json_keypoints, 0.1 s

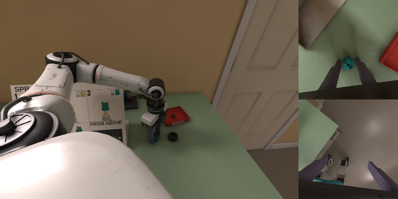R 410 -160 340, 0 0 -100, 0 -100 0, 128. L 365 380 17, 0 0 -100, 94 35 0, 48. Base. Head 55 36. Camera 120 72 516, 46 66 -59, 82 -57 0
{"right": {"points": [410.2, -160.4, 460.0, 410.4, -86.3, 340.1, 410.2, -234.3, 339.9]}, "left": {"points": [365.3, 379.6, 136.9, 397.0, 391.7, 16.9, 333.5, 367.7, 16.9]}, "base": [0.0, 0.0, 0.000], "head": [0.961, 0.629]}

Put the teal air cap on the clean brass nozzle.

{"right": {"points": [410.0, -160.5, 460.1, 410.2, -86.4, 340.2, 410.0, -234.4, 340.0]}, "left": {"points": [364.6, 379.6, 137.1, 377.7, 384.5, 17.1, 351.6, 374.7, 17.1]}, "head": [0.959, 0.629]}
